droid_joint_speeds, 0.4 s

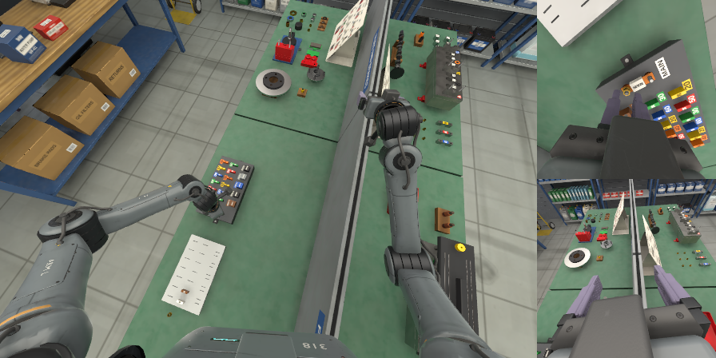R joints 25 21 -11 105 0 -70 21, 684 -314 511, 85 -19 -49, -16 -98 9, 94. L joints 44 42 -85 87 -59 -31 -113, 382 241 99, 0 0 -100, 84 54 0, 24. Torso joints 716. Base. Camera 216 3 973, 36 2 -93, 6 -100 0

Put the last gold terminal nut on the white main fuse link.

[0.00, 0.00, 0.00, 0.00, 0.00, 0.00, 0.00, 0.00, -0.17, 0.28, 0.09, 0.41, 0.00, -0.14, 0.58, 0.74, 0.000, 0.000, 0.000, 0.000]
